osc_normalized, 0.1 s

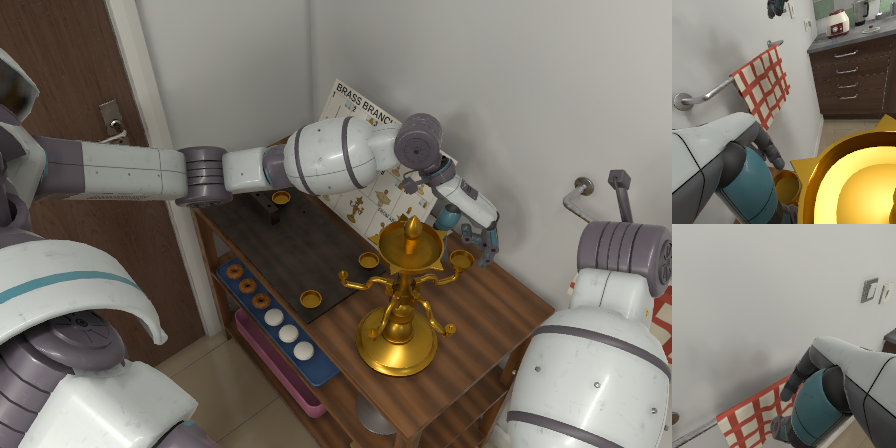R 766 -504 442, 45 37 -81, 64 -76 0, 11, tips 21 36 153, 23 81 155, 8 54 92. L 723 -228 236, -17 -15 -97, -57 82 -2, 35, tips 21 -19 153, 22 -96 154, 9 -55 87. Base. Camera 61 -608 1117, 44 51 -74, 76 -65 0

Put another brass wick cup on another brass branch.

[0.000, 0.000, 0.000, 0.000, 0.000, 0.000, 0.82, 0.000, 0.000, 0.000, 0.000, 0.000, 0.000, 0.000, 0.000, 0.000, 0.012, 0.015, 0.061, 0.000, 0.000, 0.000, 0.43, 0.000, 0.000, 0.000, 0.000, 0.000, 0.000, 0.000, 0.000, 0.007, 0.000, 0.000, 0.000]
